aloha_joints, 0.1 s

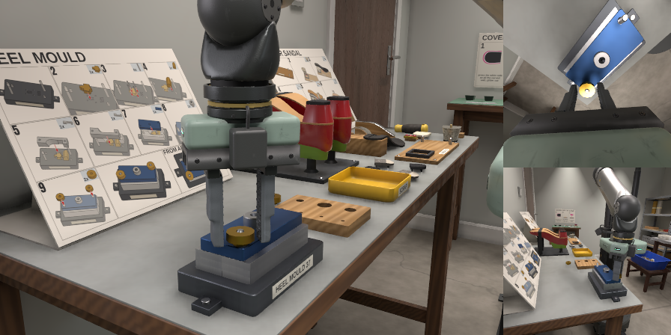R joints 60 50 46 90 -41 57 -48, 537 -294 878, 0 -1 -100, -72 69 -1, 38. Torso joints 498. Camera 919 -36 1060, -82 -52 -24, -54 84 -1
[1.047, 0.881, 0.794, 1.565, -0.719, 1.001, -0.844, 0.34, 0.498]

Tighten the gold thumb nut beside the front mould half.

[1.047, 0.881, 0.793, 1.563, -0.717, 1.001, -0.844, 0.34, 0.498]
